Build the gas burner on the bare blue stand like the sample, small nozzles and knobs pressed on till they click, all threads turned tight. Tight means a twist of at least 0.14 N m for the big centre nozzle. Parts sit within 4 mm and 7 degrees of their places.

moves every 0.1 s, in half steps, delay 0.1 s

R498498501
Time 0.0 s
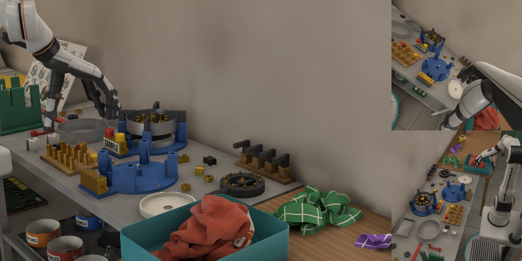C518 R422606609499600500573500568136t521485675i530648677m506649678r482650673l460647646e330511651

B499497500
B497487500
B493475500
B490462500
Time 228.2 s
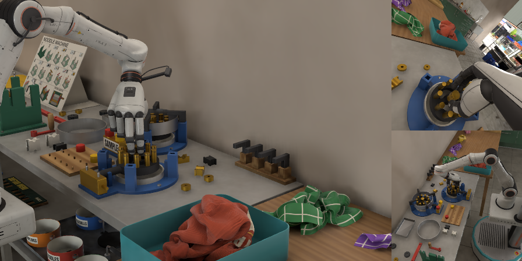C518 R451649677500600497518497402033t521539676i534594678m509594678r486558587l469556581e377542637

R496496498499394498500r500500503
R495498496499398498500r500500503l501500503
R495498496500400497500r500500503l500500502
R497498495500404497500
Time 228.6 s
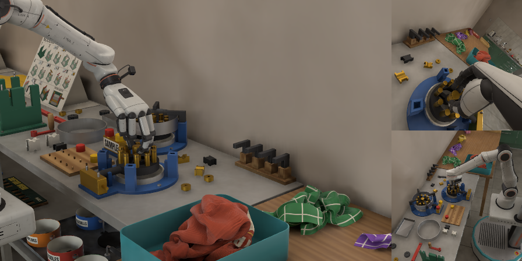C518 R451649677502600497582497443033t521539676i534594678m509594678r486558592l470555584e363533620

R497496495502408499500r500499502
R497498495503418498500
R498498497503438498500
R498498497502462499500
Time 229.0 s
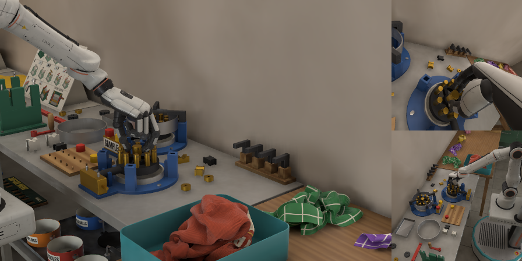C518 R450649677503600499600497505033t521539676i534594678m509594678r486557594l470555585e354530607

R499496498502484499500
R499498498
hold
hold
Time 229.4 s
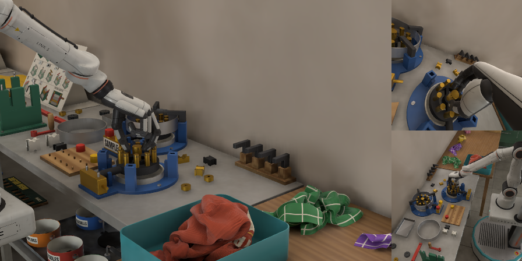C518 R450649677503600500599497516033t521539676i534594678m509594678r486557594l470555585e353530606

R500502500
R500504500t500501500i500497500m500497500
Rt500503500i500495500m500495500
Rm500495500
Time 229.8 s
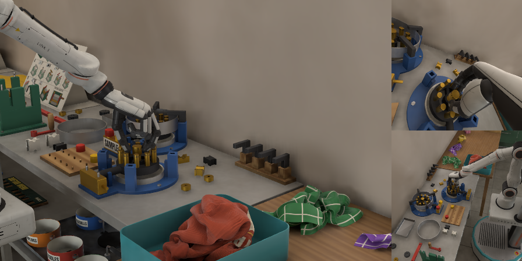C518 R450650677503600500599497516029t522541676i534591678m509591678r486557594l470555585e353530606

R499500498t500503500i500497500
Rt500503500
Rt500506499i499496499m500496499r500500499
Rt502524492i497487496m499487495r500501496l501501497
Rt504539484i496479493m499480491r500500496l501501496
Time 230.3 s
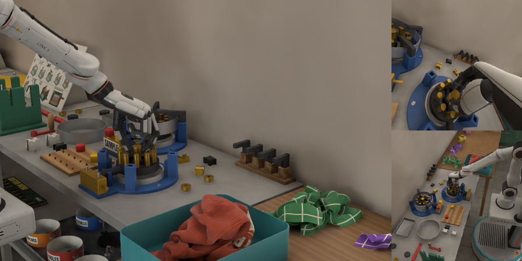C518 R450650677503600500599497516022t522544676i534588678m509588678r486557593l470555585e353530606

R499498498500502500500t504535486i497481493m499483492r500500496
R499498498500514500500t503532488i498482494r500500496l501501496
R500498500500532500500t503527491i498485495m500486494r500500496
R501498502501558502500t502521493i498488496m500489495r500501496l500501497
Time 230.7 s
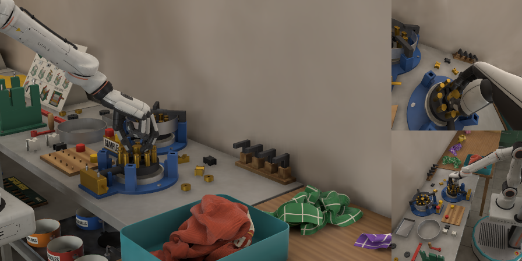C518 R450650677504600500600496504019t521546676i535587678m509586677r486557587l470557579e355530607

R501500502501580502500t502515495i498491497m500492497r499501496l500500497
R500500503500592500500t501510497i498494498m500494498r499501496l500501497
R500500503498596501500t501507499i498495499m500496499r500501496l500501497
R501500502500598503500t501508499r500501497l500501497
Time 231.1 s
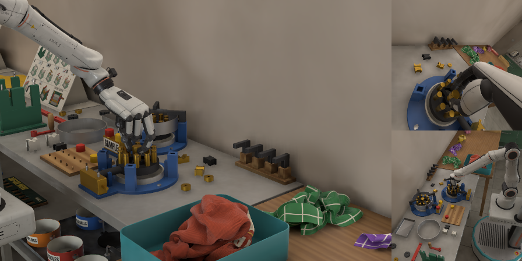C518 R450650677504600499582496443021t521545676i534587678m509587678r486558582l469558575e364533621

R501500502500604503500t502511497i498494498m500495498r500502498
R501502502500606503500t502509498i499495499m500496499
R503502500500608503500t502506499i499496499m500497499r499502499l500501499
R504502499501606504500t502504499i499497499
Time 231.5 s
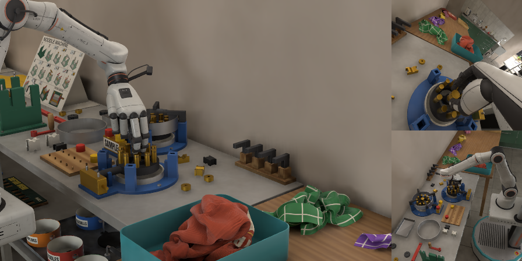C518 R451649678502600497517497402021t521544676i534587678m509587678r486560580l469559573e379543638

R504502499501608504500t501503499m500498499r499501500l501500501
R503502498501608504500t501502499i500498499m500499499r500500502l501499502
R502502496501608502500r500499504l501498503
R502502496503608500500t502506499i499496499m500497499
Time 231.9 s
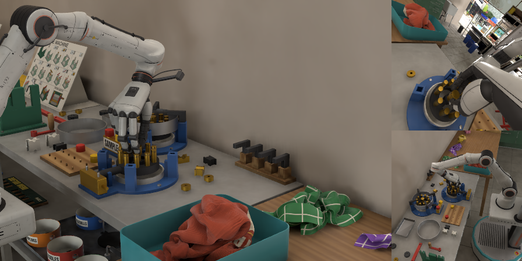C518 R451650678499600496441496420022t521544676i534587678m509587677r486560582l469559574e395554643

R504500495504608502500t502512497i498494498m500494498
R504500495504596502500t503520494i498490497m499490497r500500499
R501500494504566502500t503522493i498489496m499489496r500501498l501501498
R502498496503538500500t502512497i499494498m500494498l500501499
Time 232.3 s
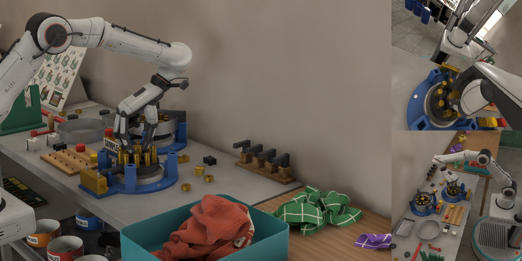C518 R451650677497600498403496474020t521545676i534587678m508586677r486560583l469558575e402556637

R500498497503516500500t500501500i499500500m501500500r500500501l500500501
Rt500498500i500501500m501502500
Rt500498500i500502500m500502500
Rt500498500i500502500m500502500
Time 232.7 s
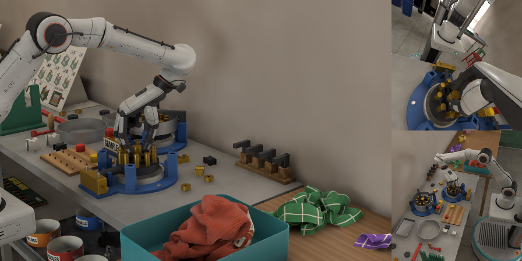C518 R451650677496600499402496481024t521543676i534589678m509589678r486560584l469558576e402555636

Rt500497500i500503500m500503500
Ri500503500m500503500
Rt500499500
Rt501499500i500502500m500502500r500498504l500500502
Ri500502500m500502500r500497505l500500504
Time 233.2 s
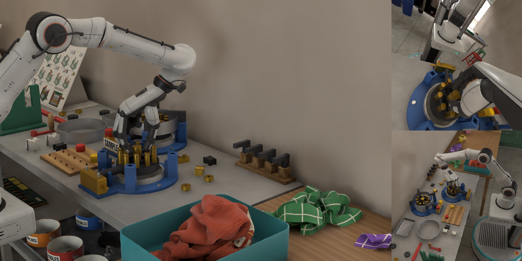C518 R451650677496600499402496481031t521540676i534592678m509592678r486560584l469558576e402555636

R499498498500492500500r500497505l501498507
R499496498500478500500r500499504l501497504
R498494501500454500500r500500503l501498504
R497496502499422498500r500500503
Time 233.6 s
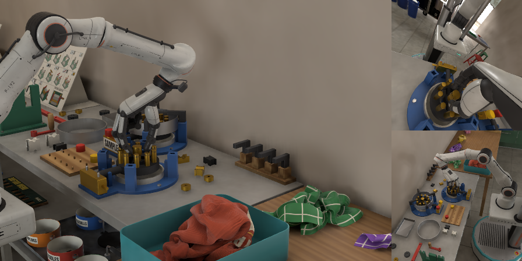C518 R451649677496600499405496470033t521540676i534594678m509594678r486556590l469555582e401556638

R497500502499402498500r500501502
R494498502499394498500r500501502
R496498501497394500500
R496498501496392498500
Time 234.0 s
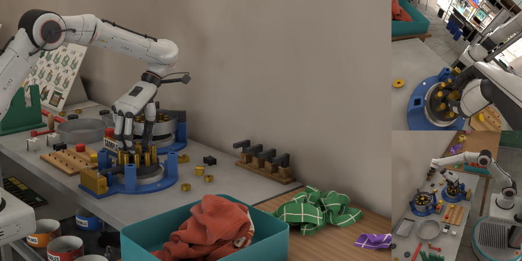C518 R451649677498600498449498414033t521540676i534594678m509594678r486557593l470555584e391551643

R497498500498392497500
R494496499499392498500
R494496499499394498500
R496498498498394497500
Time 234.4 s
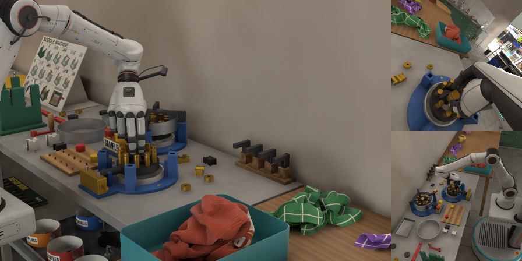C518 R451649678500600497528497404033t521540676i534594678m509594678r486557594l470555584e376540635

R496498498500394497500
R495498496500396497500
R495496496500400497500
R497496495500406497500
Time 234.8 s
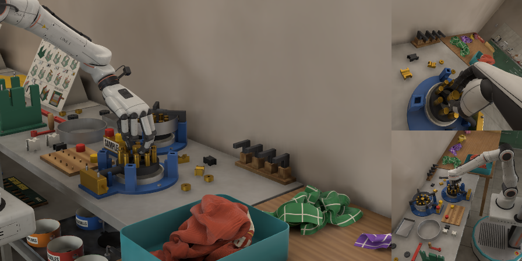C518 R451649677502600498583497444033t521540676i534594678m509594678r486557594l470555584e365534622

R498496494502412499500
R497498495502432499500
R498498497503452498500
R499498498503476498500
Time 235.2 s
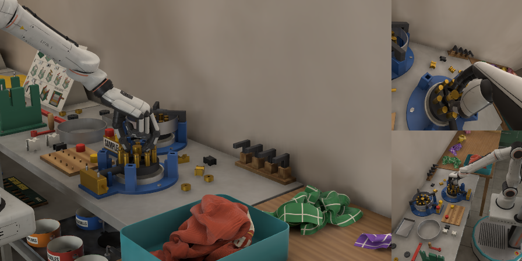C518 R450649677503600499600497508033t521540676i534594678m509594678r486557594l470555584e354530607

hold
hold
R502502499
R502504499500500500500
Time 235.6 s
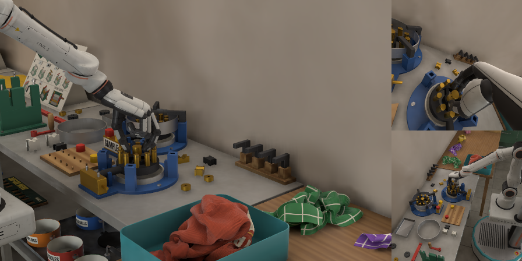C518 R450649677504600500599496515033t521540676i534594678m509594678r486557594l470555584e353530606

hold
hold
Rt500501500i500498500m500498500
Rt500503500i500496500m500495500
Ri500496500
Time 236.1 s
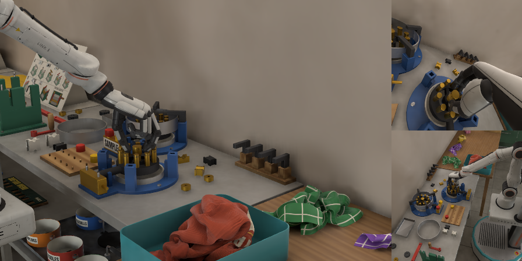C518 R450650677504600500599496515031t521540676i534593678m509593678r486557594l470555584e354530606

Rt500503500i500496500m500496500
Rt500503500
Rt500499500i500501500m500501500
Rt501517495i499492497m499491496r500500498l501501498
Rt504536487i497482494m499482492r500500496l501501496
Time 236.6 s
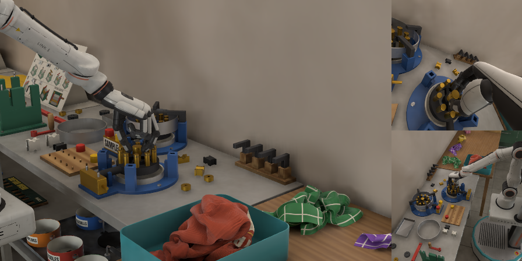C518 R450650677504600500599496515024t522543676i534589678m509589678r486557594l470555584e354530606

R500500500501502502500t505545480i496477492m499478490r500500496
R500500500501514502500t505543481m499480491r500500496l501501496
R500498500500532500500t505541483r500500496l501501497
R500500500500558500500t504535486i497481494m499483493r500501496l501501497
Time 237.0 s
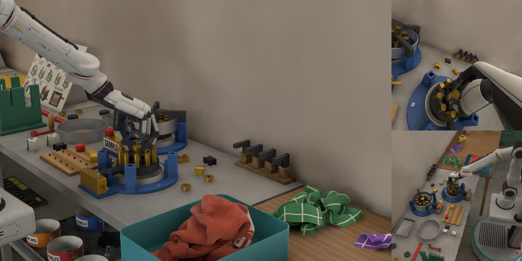C518 R450650677503600501600497507019t522546675i533587677m508586677r486557588l470557579e355530608

R501500502500580500500t503529489i498485495m500486494r500501496l500501497
R501500502498592501500t502523492i499488496m500490496r500501496l500500497
R502500503498596501500t501516496i499492498m501494498r499501496l500501497
R502502503500600503500t501508498i499496499m501497499r499501496l500501497
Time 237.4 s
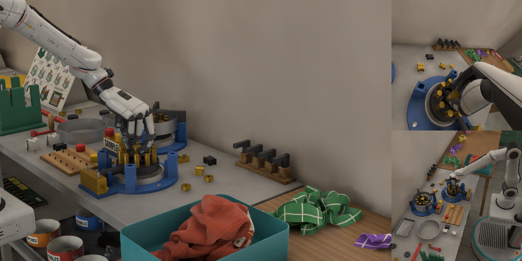C518 R450650677503600499586497450019t521545676i534587678m508586677r486558583l470558575e365534622

R501502502500598503500t501506498i499497499m501498499l500501497
R501502502500580503500t502504499i500499499m500499499r500502498l500501498
R501502502498554501500t502507499i499497499m500497499l500501500
R500502500498528501500t504521494i498489497m499489496r500501502l501499503
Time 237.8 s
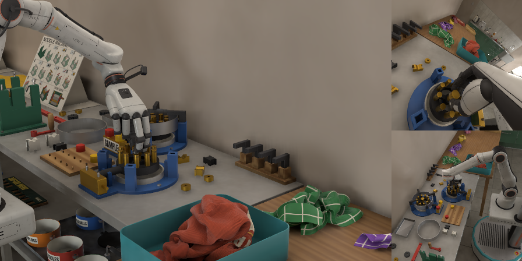C518 R451650678502600497543497410022t520544676i534588678m509587677r486559580l469559572e374539634

Rt506539484i497480493m499480491
Rt508551475i496473489m499474487l501499501
R502500499501500502500t508549476m499475488r500501499l500501499
R502500499501512502500t507548477i495474490r499501498l500501498
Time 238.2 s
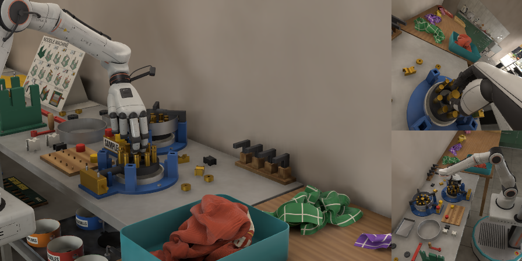C518 R450650678501600496532496405018t521547676i535587677m511587677r486560582l469558574e377541637

R503500500502526499500t506545479i494476491m497476489
R503500500502534499500t506540483i495479492m497479491r500501498
R503502498501536502500t505533487i496482494m497482493l500500499
R503502498501536502500t505527490i497485495m498485494
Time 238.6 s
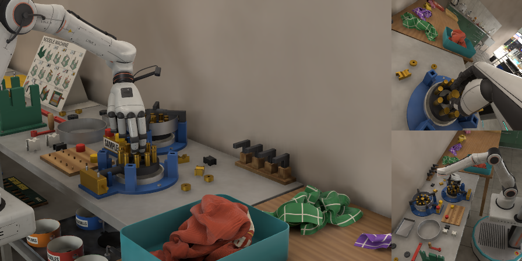C518 R451650678501600496513496401019t521547676i534587678m509587677r486561580l469559573e381545640

R502502499500536500500t504523492i497487496m499488495
R502502499500536500500t504521493i497488496
R503502498501536502500t504523493i498487496
R503502498503536500500t504527491i498485495m500486495
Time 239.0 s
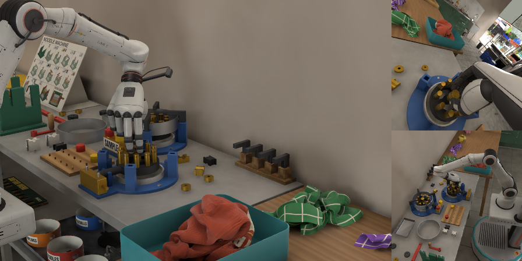C518 R451650678500600496486496401019t521546676i534587678m508586677r486561579l468559572e387549643

R503502498503536500500t505533488i497482494m500484493
R503500498500536500500t505534487m500483493
R503502498500536500500t505533488
R502502496503536500500t505532488m499484493
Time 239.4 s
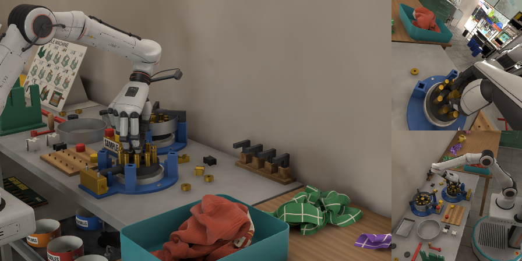C518 R451650678499600496460496408019t521546676i534587678m509586677r486561579l468559572e392552644

R502502496503536500500
R502502496501536502500t505530489i497484494m499485494
R502500496500536500500
R502500496502536499500t504529490m500486494
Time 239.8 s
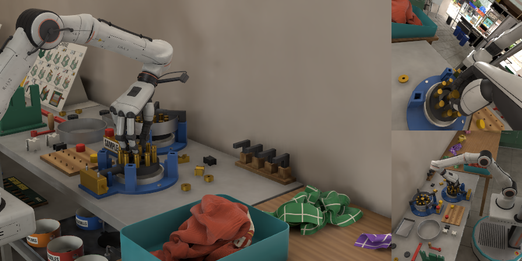C518 R451650678498600497437496423019t521546676i534587678m508586677r486561579l468559572e396555643

R502500496503536500500
R502500496501524502500
R502500496500510500500
hold
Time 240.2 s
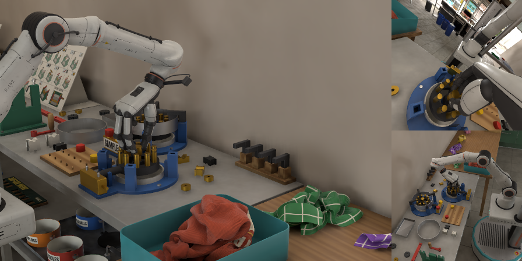C518 R451650678497600497422496437019t521546676i534587678m508586677r486561579l468559572e399556642

hold
R500500497502516499500
R502500496502530499500
R502500496501536502500
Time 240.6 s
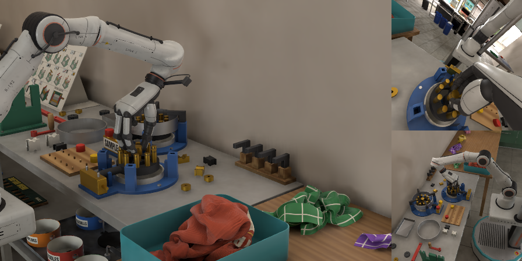C518 R451650678498600498417497444019t521546676i534587678m508586677r486561579l468559572e400556641

R502500496501538502500
R502500496500538500500
R501500494502534499500
R501500494502522499500
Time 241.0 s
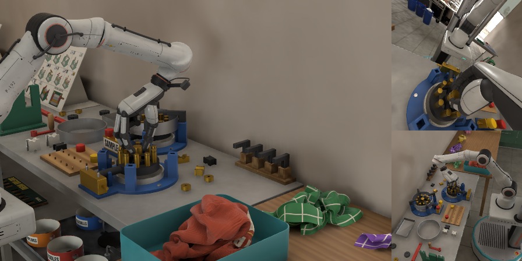C518 R451650678496600498405496468019t521546676i534587678m508586677r486561579l468559572e402556638

hold
hold
Rt503522493i498488496m500490496
Rt501507498i499496499m500496499
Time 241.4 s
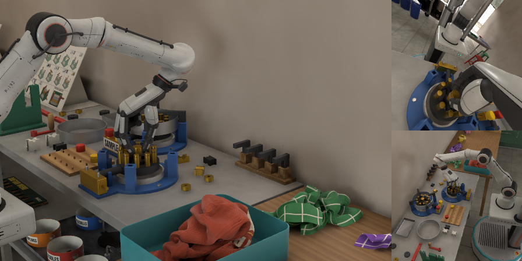C518 R451650677497600499403496475020t521545676i534587678m508586678r486561579l468559572e402556637

Rt500499500i500501500m500501500
Rt500499500i500501500m500501500
Rt500499500i500502500m500502500
Rt500498500i500502500m500502500
Rt500495500i500505500m500505500r500499502l500499502
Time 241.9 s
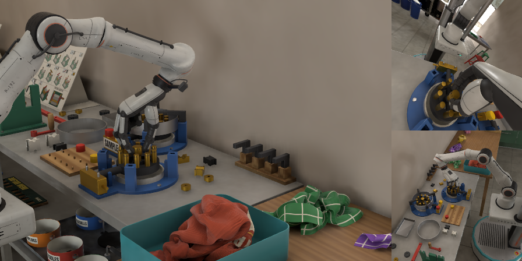C518 R451650677497600499403497475025t521543676i534590678m508589678r486561579l468559572e402556637

Rm500506499
Rr500497508l501497507
Ri499500500m500502500r500498505l501499504
R497498500500498500500i499500500m501500501r500496506l501498507
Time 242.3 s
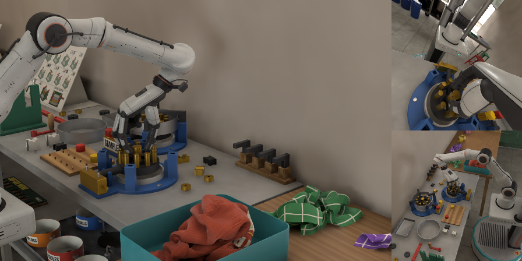C518 R452650677497600499403497475034t521539676i534594678m508595677r486558586l469557578e402556637

R498496501500484500500r500497505l501499506
R498494501500466500500m500499500
R498496501500442500500r500500503
R497498500499424498500r500501502l501500501
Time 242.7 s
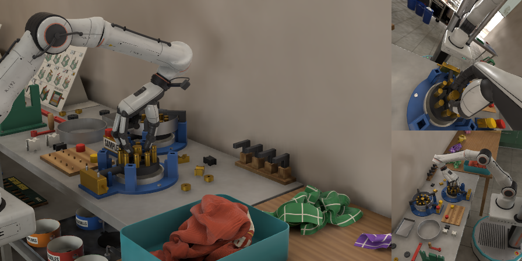C518 R452649677497600499413497451034t521539676i533594678m509594678r486555591l469555584e400556640

R496498501499414498500
R496498501497412500500r500501502
R498498501497412500500
R497498500499412498500
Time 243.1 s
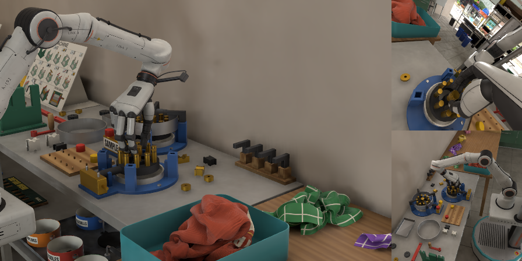C518 R451649678498600498460497408034t521539676i533594678m509594678r486557594l470555584e391552643

R496498498499412498500
R497498500498414497500
R497498500498412497500
R496496498499416498500
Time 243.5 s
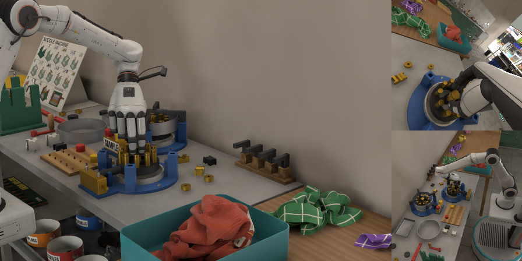C518 R451650678500600497525497403034t521539676i533594678m509594678r486557594l470555584e378542638

R496496498500434497500
R496498498500454497500
R499498498500476500500
hold
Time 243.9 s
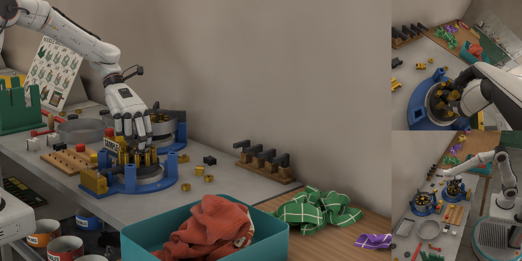C518 R450649678502600497558497419034t521539676i533594678m509594678r486557594l470555584e371537630

hold
hold
R498502497
R498504497t500501500i500498500m500498500
R498502497t500504500i500495500m500495500
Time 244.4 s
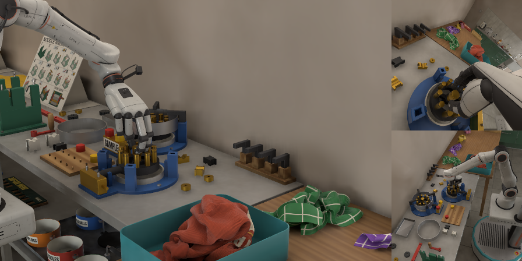C518 R450650678501600497558497419034t521539676i533594678m509594678r486557594l470555584e371537630

hold
Ri500495500m500495500
Rt500503500i501500500m500496500
Ri500501500
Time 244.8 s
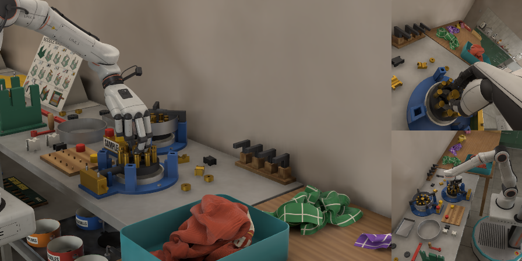C518 R450650677502600497558497419025t521542676i534590678m509588678r486557594l470555584e371537630

Rt500503501m500501500
Rt501508498i499494498m500495498r500501499
Rt503528490i498483495m499485493r500501497l500501497
Rt505543481i496476492m499477489r500500496l501500496
R499498498502502499500t504536485i497480493m499481491r500500496l501501496
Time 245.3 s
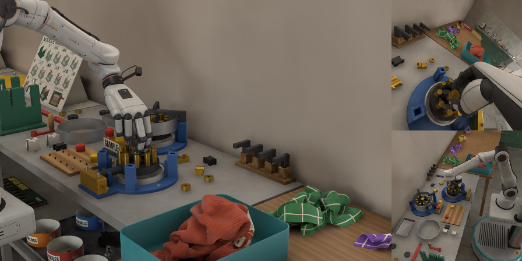C518 R450650677501600497558497419019t522546676i534588678m508586677r486557592l470556582e371537630

R499498498502516499500t503533487i497481494m499483493r499500496l501501496
R500498500500530500500t503531488i497482494r499500496
R500498500500536500500t503528490i497484495m500486494r500501496l500501497
R500498500500536500500r500501496l500501497
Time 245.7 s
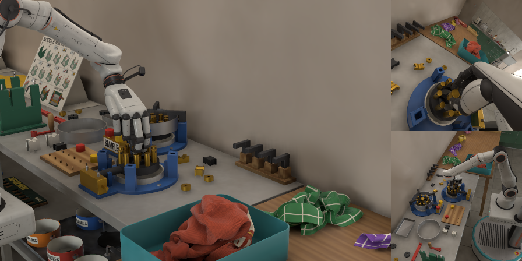C518 R450650678502600497545496411018t521547676i534588678m507585677r486557586l470557578e374540634

R502498499501536502500r500501496l500501497
R502498499501534502500r500501496l500501497
R500498497500522500500t504526490i497485495m500487494l500501497
R499498498500508500500t505522492i497488496m500489495r499502498
